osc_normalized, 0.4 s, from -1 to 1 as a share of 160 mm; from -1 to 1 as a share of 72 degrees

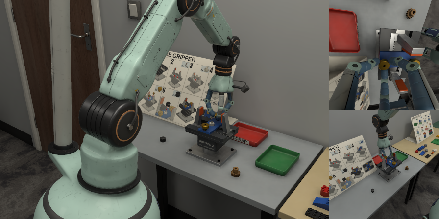R 464 151 926, -15 -5 -99, -98 13 14, 25, tips 0 -21 147, 18 10 147, -16 11 147. Base. Camera -366 -781 1562, 48 75 -44, 83 -55 -3

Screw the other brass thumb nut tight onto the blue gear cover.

[-0.001, 0.003, -0.005, -0.102, -0.036, -0.691, 0.91, 0.000, 0.100, -0.046, -0.111, -0.067, -0.067, 0.096, -0.063, -0.071, 0.000, 0.000, 0.000]
